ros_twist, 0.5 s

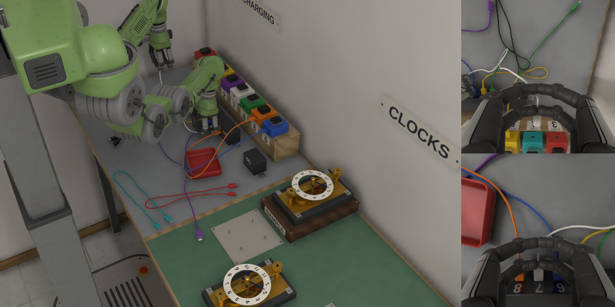R 459 167 823, -15 0 -99, 1 100 -1, 0, tips 18 -4 130, 18 5 131, -18 7 130, -18 -7 130. L 430 422 961, 0 0 -100, 0 100 0, 0, tips 19 4 131, 18 -5 131, -18 -7 130, -18 7 130. Base. Camera -125 -1065 1966, 36 64 -68, 87 -50 -1

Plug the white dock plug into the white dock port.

right_twist: {linear: {x: -0.025, y: -0.002, z: 0.053}, angular: {x: 0.00, y: 0.02, z: 0.00}}
right_gripper: {position: 0.015}
right_thumb: {thumb_x: 0.000, thumb_y: -0.059, thumb_z: 0.036}
right_index: {index_x: 0.000, index_y: 0.077, index_z: 0.055}
right_middle: {middle_x: 0.000, middle_y: 0.075, middle_z: 0.050}
right_ring: {ring_x: 0.000, ring_y: -0.075, ring_z: 0.050}
left_twist: {linear: {x: 0.009, y: -0.065, z: 0.000}, angular: {x: 0.00, y: 0.00, z: 0.00}}
left_gripper: {position: 0.000}
left_thumb: {thumb_x: 0.000, thumb_y: 0.000, thumb_z: 0.000}
left_index: {index_x: 0.000, index_y: 0.000, index_z: 0.000}
left_middle: {middle_x: 0.000, middle_y: 0.000, middle_z: 0.000}
left_ring: {ring_x: 0.000, ring_y: 0.000, ring_z: 0.000}
cmd_vel: {linear: {x: 0.001, y: 0.000}, angular: {z: -0.002}}
